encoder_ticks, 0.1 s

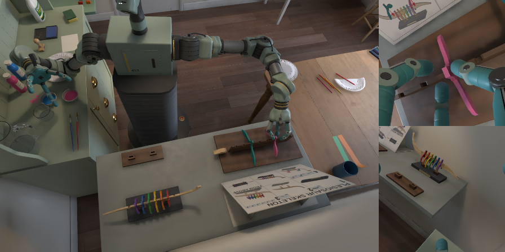R joints -19 39 78 136 -81 91 -128, 266 -360 261, 74 67 -7, 65 -74 -18, 142, tips 0 -82 147, 71 41 147, -71 41 147. L joints 117 102 -109 102 -121 72 -99, 419 635 106, 60 10 -79, 17 -98 0, 25, tips 0 21 146, 17 -10 147, -18 -10 147. Torso joints 378. Base. Camera 796 158 1017, -43 6 -90, 3 100 5
1827,2496,2938,3599,1123,3083,592,142,0,-82,147,71,41,147,-71,41,147,3377,3213,810,3206,674,2865,927,25,0,21,146,17,-10,147,-18,-10,147,378,0,0,2048

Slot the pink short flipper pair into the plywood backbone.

1827,2496,2938,3598,1123,3083,591,142,0,-82,147,71,41,147,-71,41,147,3377,3212,810,3206,673,2866,927,16,0,17,146,13,-7,147,-14,-8,147,378,0,0,2048
